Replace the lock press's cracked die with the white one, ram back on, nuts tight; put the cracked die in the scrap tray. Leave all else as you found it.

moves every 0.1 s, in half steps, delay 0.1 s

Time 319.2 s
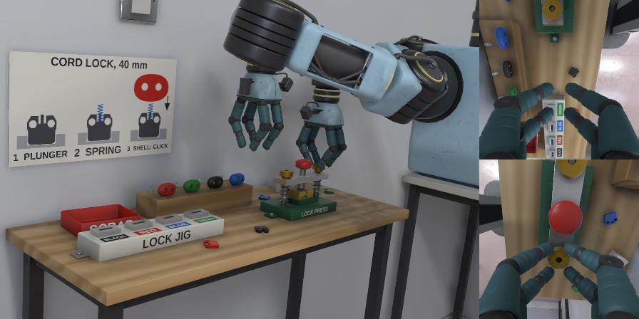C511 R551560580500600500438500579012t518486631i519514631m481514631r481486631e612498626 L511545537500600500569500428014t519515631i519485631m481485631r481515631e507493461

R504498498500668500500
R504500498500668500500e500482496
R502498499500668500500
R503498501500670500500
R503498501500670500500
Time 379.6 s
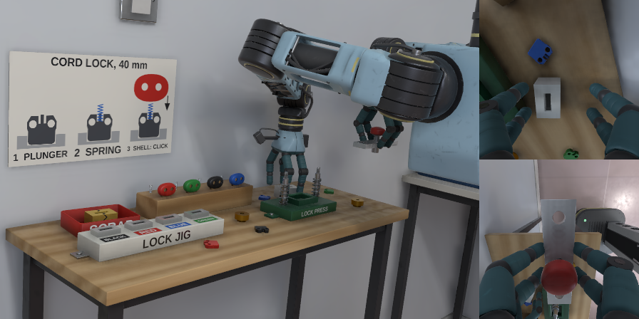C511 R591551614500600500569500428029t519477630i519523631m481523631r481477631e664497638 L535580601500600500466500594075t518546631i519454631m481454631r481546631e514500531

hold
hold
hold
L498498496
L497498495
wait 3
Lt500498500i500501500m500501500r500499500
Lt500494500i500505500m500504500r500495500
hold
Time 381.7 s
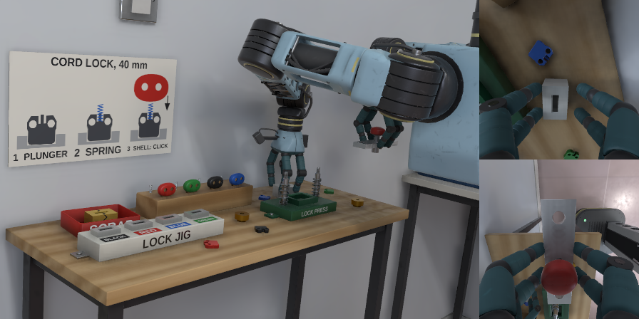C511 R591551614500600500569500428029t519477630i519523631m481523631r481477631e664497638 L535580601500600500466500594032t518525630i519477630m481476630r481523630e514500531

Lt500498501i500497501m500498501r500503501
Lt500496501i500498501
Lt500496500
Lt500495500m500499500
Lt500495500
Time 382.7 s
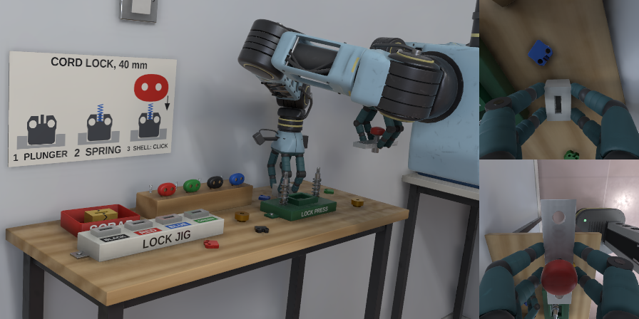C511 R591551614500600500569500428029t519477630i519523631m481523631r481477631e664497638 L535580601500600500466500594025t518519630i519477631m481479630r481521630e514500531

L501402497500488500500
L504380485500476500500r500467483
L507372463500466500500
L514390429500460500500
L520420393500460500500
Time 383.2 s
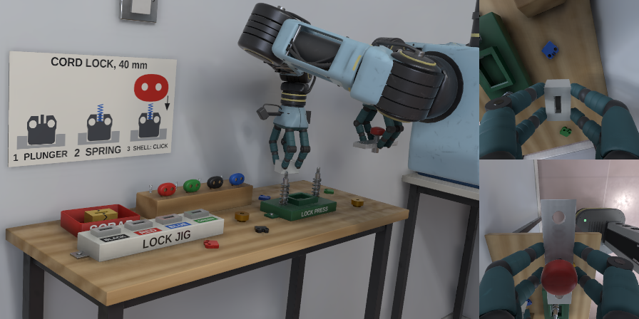C511 R591551615500600500569500428029t519477630i519523631m481523631r481477631e664497638 L536560598500600500455500589025t518519630i519477631m481479630r481520630e512489525

L527452367499460498500e467454398
L527480354499458498500
L525520372497466499500
L519566406497478499500
L512592446
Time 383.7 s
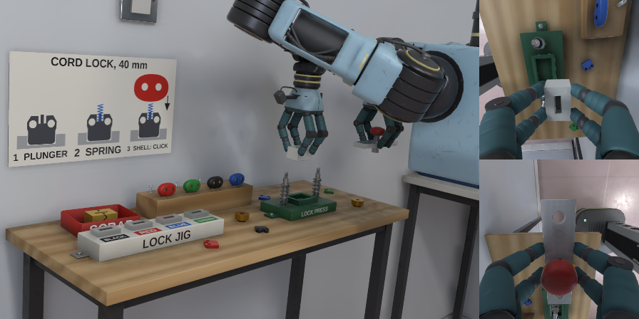C511 R591551614500600500569500428029t519477630i519523631m481523631r481477631e664496638 L540553577500600501435499576025t518519630i519477631m481479630r481520630e507483509

L508592474
L506568488
L504540494
hold
hold
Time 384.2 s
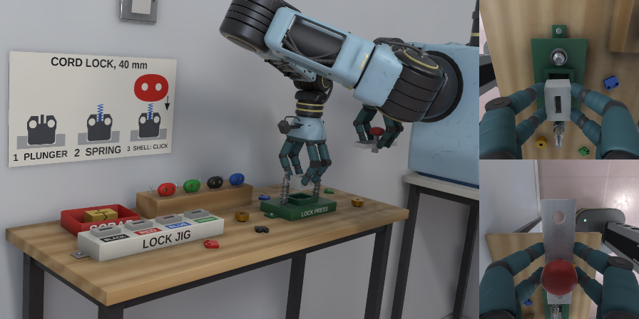C511 R591551614500600500569500428029t519477630i519523631m481523631r481477631e664496638 L541568570500600500431500573025t518519630i519477631m481479630r481520630e505489508

hold
hold
hold
L499504498500502500500
L498508496
L496512497500504500500
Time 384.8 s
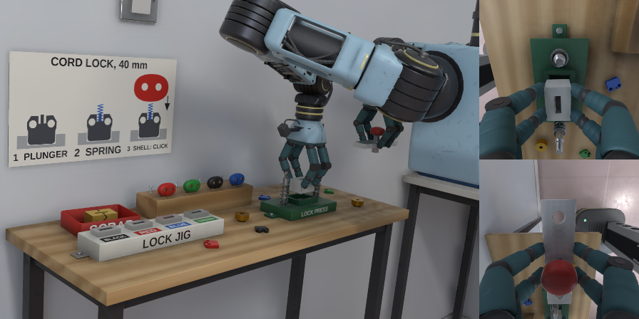C511 R591551614500600500569500428029t519477630i519523631m481523631r481477631e664496638 L541569570500600500432500573025t518519630i519477631m481479630r481520630e505489508

L496514497500504500500
L499514498
L501514497
L501514497
L501514497
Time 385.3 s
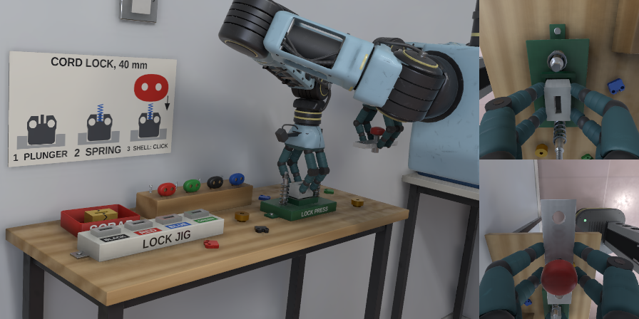C511 R591551614500600500569500428029t519477630i519523631m481523631r481477631e664496638 L541572570500600499433501574025t518519630i519477631m481479630r481520630e504490508

L501516497
L501516497
hold
L501506497
hold
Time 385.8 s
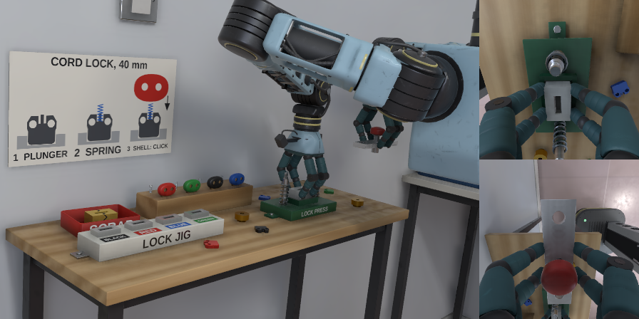C511 R591551614500600500569500428029t519477630i519523631m481523631r481477631e664496638 L541575570500600500433500574025t518519630i519477631m481479630r481520630e504492509

hold
Lt500481492i500532484m500529486r500473487
Rt500522492i500461478m500461478r500537481 Lt500493498i500513496m500512497r500489497
Lt500501500i500499500m500499500r500501500
Lt500503500i500497500m500497500r500503500
Lt500504500i500495500m500495500r500504500
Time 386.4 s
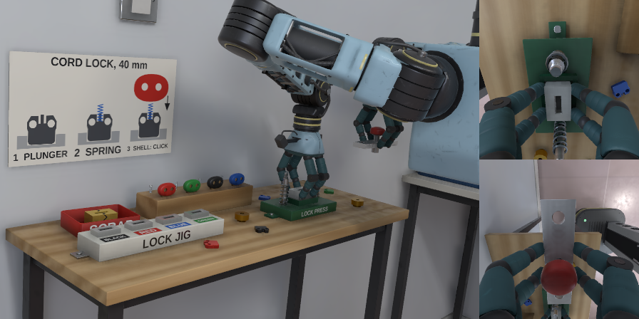C511 R591551614500600500569500428029t519477630i519522631m481522631r481477631e664496638 L541575570500600500433501574029t518521630i519476631m481477631r481522630e504492509

Lt500507500i500494500m500494500r500506500
Lt500507500i500496500
Lt500505501i500499500r500504501
L499496498
L499480498
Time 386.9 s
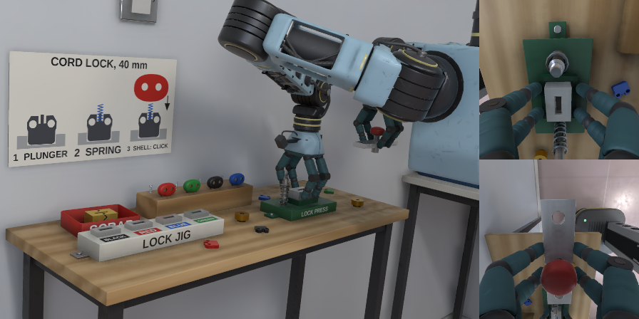C511 R591551614500600500569500428029t519477630i519522631m481522631r481477631e664496638 L541575570500600499433501574042t518529631i519471631m481471631r481528630e504492509

R498498496 L499456498
R486498485 L501424497500482500500t500495499i500507499m500507499r500493499e506462480
R467498469 L497396495500460500500t500496500i500503500m500503501r500497500
R441496446 L472396474500432500500t500499500i500501500m500501500
R417496424 L439414447500412500500t500492498i500512497m500511497r500488497
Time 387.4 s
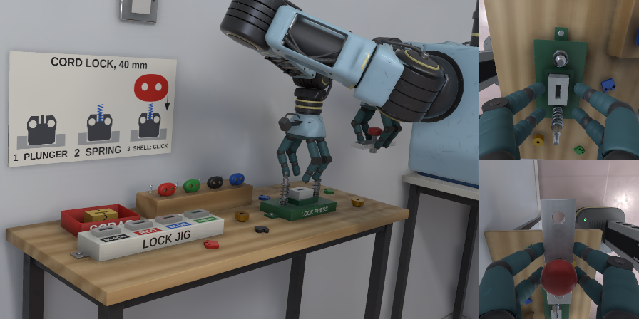C511 R589551612500600500569500428029t519477630i519522631m481522631r481477631e661496638 L540563570500600500425500566035t518526631i519475631m481474631r481526631e505488506

R397496405e361472487 L408446420500402500500t500496500i500503500m500503500r500497500
R385498395e347472474 L389474403500400500500t500494498i500508498m500509498r500492498
R381498391 L380492394500400500500t500499501i500500502m500500502r500500502
R380498389 L379500392498402501500t500496499i500507499m500507499r500493499
R380498389 L386508397498406501500t500500501i500500501m500500501r500500501
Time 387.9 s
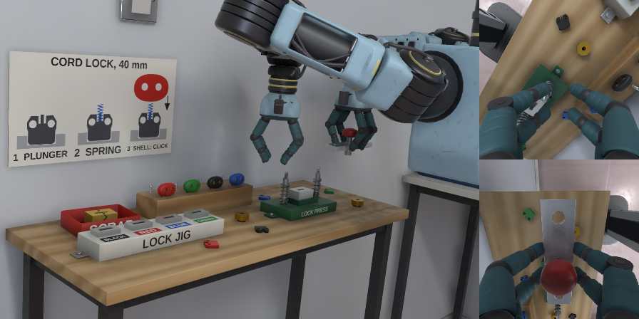C511 R566551593501600500569499428029t519477630i519522631m481522631r481477631e630491633 L519555553501600501400501502021t518520630i519482630m481482630r481518630e503488478

R383500390 L397514405498410501500t500496499i500506498m500506498r500494498
R387506395 L423526428498424501500t500489497i500516494m500516494r500484494
R395516402 L452536452498440501500t500499500i500502500m500502500r500498500
R420532425 L477532476498460501500t500492497i500513495m500513495r500487495
R451544455 Lt500505503i500491504m500491504r500509504
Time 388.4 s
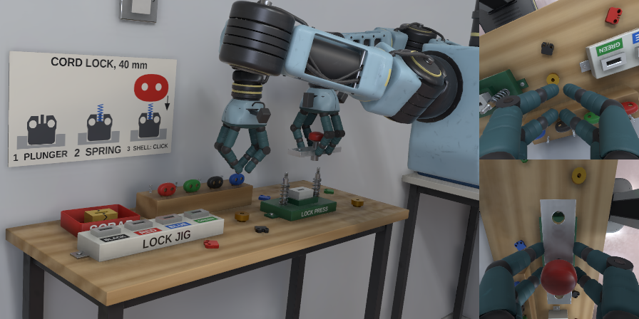C511 R546552575501600500569499428029t519477630i519522631m481522631r481477631e609491621 L505559540501600501409501458006t518514629i519491628m481491628r481509628e505496464

R479538479
R494524492
hold
hold
hold
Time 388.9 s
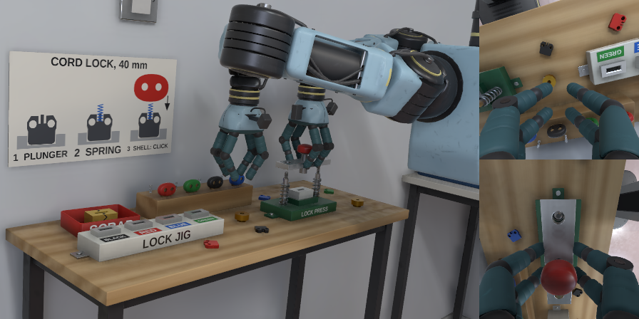C511 R541559570500600500569500428029t519477630i519522631m481522631r481477631e602494616 L504561539500600500412500452017t518517631i519484631m481483631r481517631e505497463

hold
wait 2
L504498503
L505498502
hold
hold
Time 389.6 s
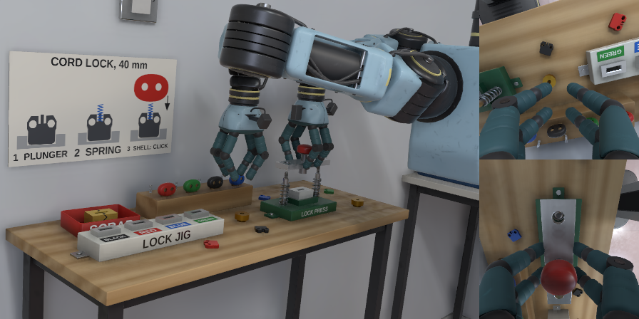C511 R541559570500600500569500428029t519477630i519522631m481522631r481477631e602494616 L505561539500600500412500452017t518517631i519483631m481483631r481517631e505497463

hold
L503498501
R503502501
R503506501
R503510501
R504512500
R504514498
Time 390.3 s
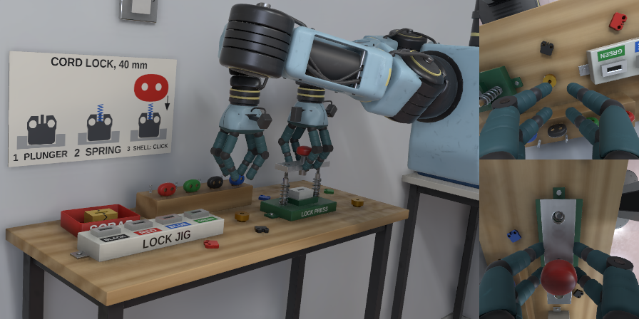C511 R541560571500600500569500428029t519477630i519522631m481522631r481477631e602495616 L505561540500600500412500452017t518517631i519483631m481483631r481517631e505497464

R504514498
R504514498
R503514501
R503514501
R503514501
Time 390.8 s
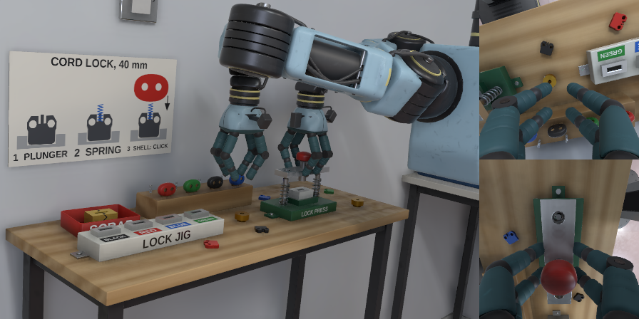C511 R541563570500600500569500428029t519477630i519522631m481522631r481477631e602496616 L505561540500600500412500452017t518517631i519483631m481483631r481517631e505497464

R503512501
R504512500
R504512498
R502512499
R502508499
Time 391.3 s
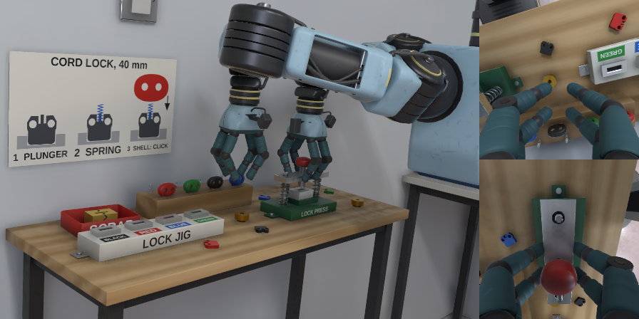C511 R541566570500600500569500428029t519477630i519522631m481522631r481477631e602498616 L505561540500600500412500452017t518517631i519483631m481483631r481517631e505497464

R503504501
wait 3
Ri500463480m500463480r500536482
R504500500t500511497i500481493m500481493r500519494
Rt500499500i500501500m500501500r500499500
Rt500498500i500502500m500502500r500498500
Rt500496500i500504500m500504500r500496500
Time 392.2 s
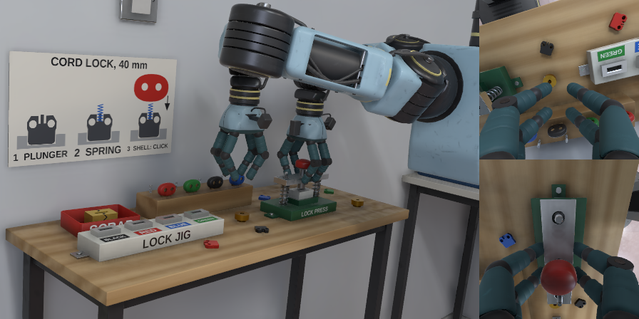C511 R541567570500600500569500428031t519476630i519523631m481523631r481476631e602498616 L505561540500600500412500452017t518517631i519483631m481483631r481517631e505497464

R502500499t500494500i500506500m500506500r500494500
Rt500494500i500506500m500506500r500494500
Rt500497500r500496500
hold
R503484501 L508508503
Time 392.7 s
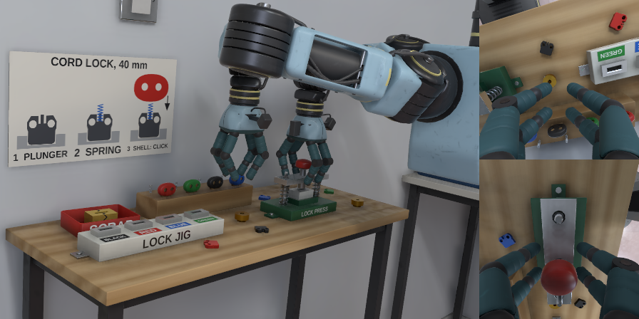C511 R541567570500600500569500428045t519469630i519531631m481530631r481469631e601498616 L505561540500600500412500452017t518517631i519483631m481483631r481517631e505497464

R503462501i500499500m500499500r500501500 L514522511
R503432501500484500500t500502500i500496500m500496500r500504500 L521546516e489510528
R504408500500460500500t500506499i500490498m500490498r500510498 L526568523e484520536
R513408505500426500500t500503500i500494499m500494499r500506499 L525578519500498500500
R528428513500392500500t500510499i500485497m500485497r500515497 L519574513
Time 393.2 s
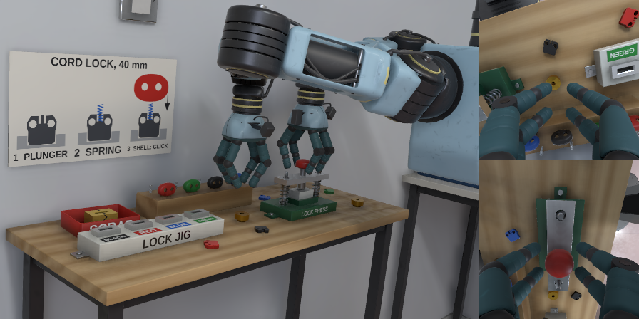C511 R541557571500600500577500436037t519473630i519525630m481525630r481474630e603494616 L507568542500600500412500452017t518517631i519483631m481483631r481517631e503499468

R549458523500366500500t500499501i500503501m500503501r500497501 L512556507
R566482535500354500500t500499501i500504502m500504502r500496502
R577498541500348500500m500507502
R583504544500346500500t500500501i500502501m500502501r500499501
R586508545502346499500t500502499i500496499m500496499r500504499e570516553
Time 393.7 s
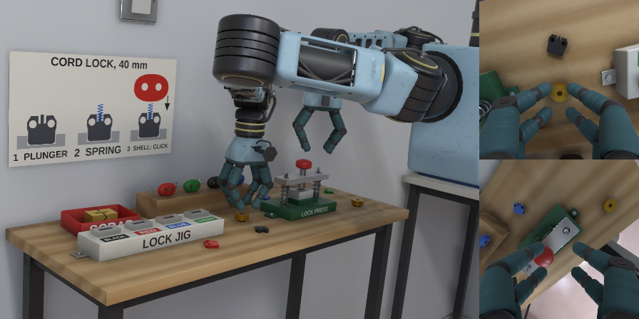C511 R550550575500600500600500509035t519474631i519525631m481525631r481475631e610494623 L509577544500600500413500451017t518517631i519483631m481483631r481517631e502501470

R586508545502346499500t500506499i500490498m500490498r500510498
R584510546502346499500t500504499i500495499m500495499r500505499
R585510543501346497500t500508498i500489497m500489497r500512497
R581514543501344497500t500501500i500499500m500499500r500501500
R575520540501346497500t500498501i500503501m500503501r500497501
